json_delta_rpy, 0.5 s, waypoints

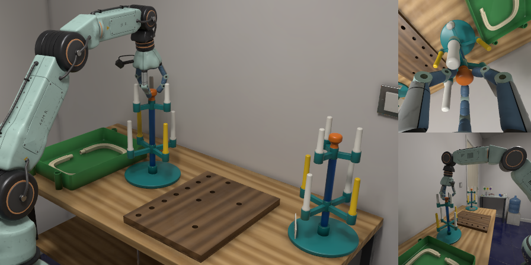R 579 -129 319, 17 -4 -98, 98 10 17, 35, tips 0 -25 145, 21 13 145, -23 14 146. Base. Camera -902 -734 821, 89 26 -38, 29 -96 2

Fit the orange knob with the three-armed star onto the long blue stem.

{"arm": {"position": {"x": -1.2, "y": 0.0, "z": 14.5}, "rotation": {"roll": -0.2, "pitch": -0.6, "yaw": 0.0}, "grip": 0.36, "thumb": {"thumb_x": 0.0, "thumb_y": -7.7, "thumb_z": 0.5}, "index": {"index_x": 8.0, "index_y": 4.1, "index_z": 0.5}, "middle": {"middle_x": -6.4, "middle_y": 3.0, "middle_z": 0.5}}, "base": {"forward": -0.1, "left": 0.1, "turn_left": 0.0}}
